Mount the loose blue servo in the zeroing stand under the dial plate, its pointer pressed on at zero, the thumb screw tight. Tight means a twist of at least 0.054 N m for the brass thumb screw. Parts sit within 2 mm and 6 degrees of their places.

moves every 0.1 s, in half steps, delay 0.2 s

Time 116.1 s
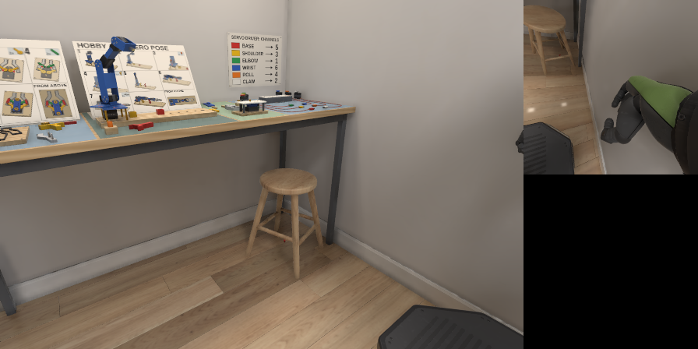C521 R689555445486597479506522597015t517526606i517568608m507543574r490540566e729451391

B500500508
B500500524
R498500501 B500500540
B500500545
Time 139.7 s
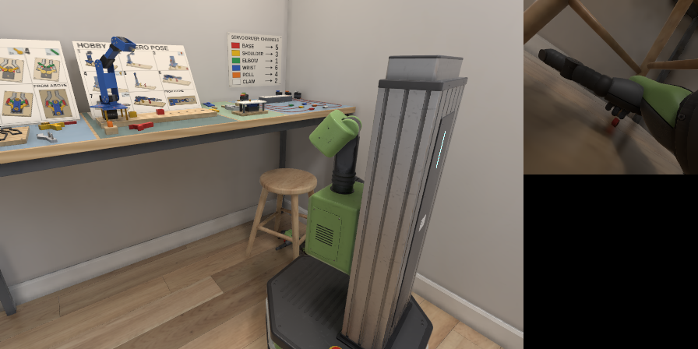C521 R527739606453568557458426553029t623519541i521564627m504561626r487560623e578673521

hold
R500502500
R500504500e500504500
R500506500e502508499
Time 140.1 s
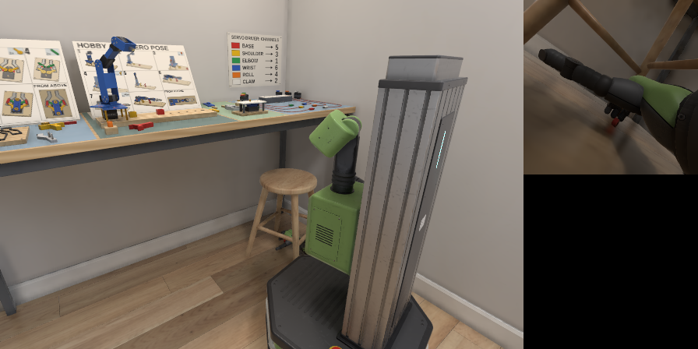C521 R527739606453568557458426553023t623519541i521556625m504556626r488556622e578673521

hold
hold
hold
hold
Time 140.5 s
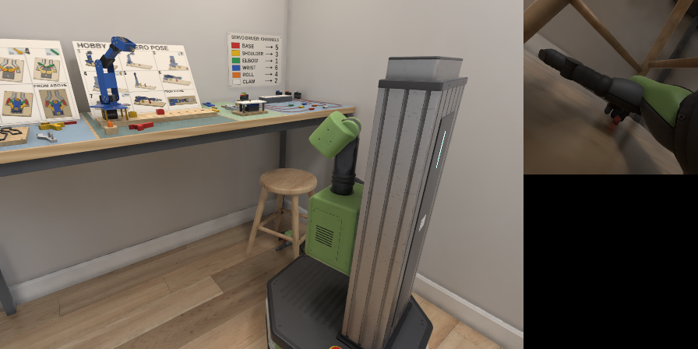C521 R527740606453568557458426553022t623519541i521556625m504556626r488556622e578674521

Ri499493498m500494496r501491494
hold
Rr501492494
Rr501494494
Rr501493494
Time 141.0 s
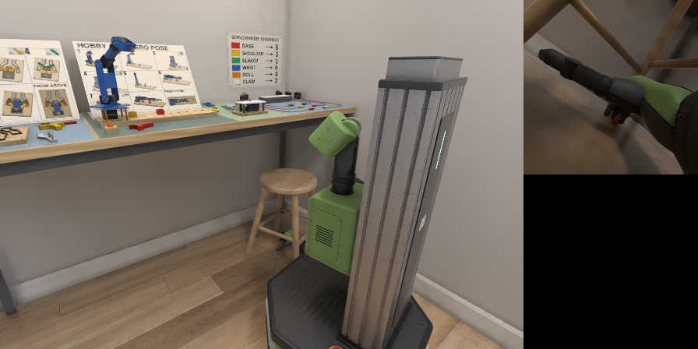C521 R527740606453568557458426553017t623519541i520550623m504551622r489548617e578674521

Rr501493493
hold
hold
Rr500501502
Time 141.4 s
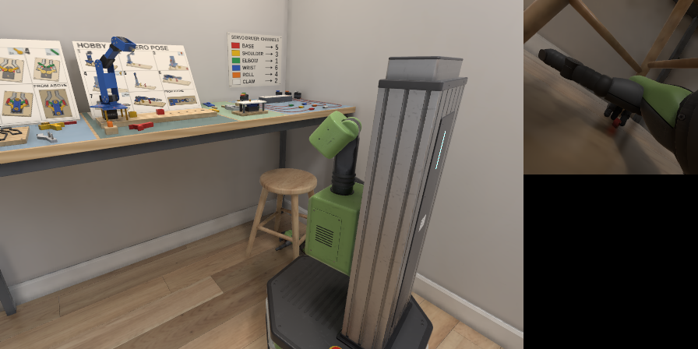C521 R526740606453568557458426553016t623519541i520549623m504550622r489541610e578674521

Rr499504506
Rr499506506
Rr500507506
Ri501500499r500502501
